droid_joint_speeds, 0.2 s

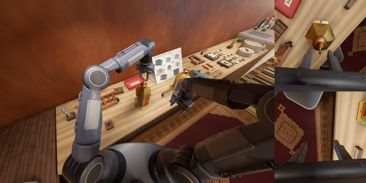R joints -42 12 -48 119 -15 53 60, 359 -257 225, 0 0 -100, 83 55 0, 68. L joints -22 58 29 46 -39 95 -165, 552 -51 317, 0 0 -100, -48 -88 0, 36. Torso joints 578. Base. Head 0 50. Camera 49 -1 769, 64 0 -77, 0 -100 0

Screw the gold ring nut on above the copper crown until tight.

[0.00, 0.00, 0.00, 0.00, 0.00, 0.00, 0.00, 0.39, 0.14, -0.57, 0.09, 0.55, 0.15, 0.08, 0.10, 0.58, -0.001, 0.000, 0.000, 0.00, 0.00, 0.00]
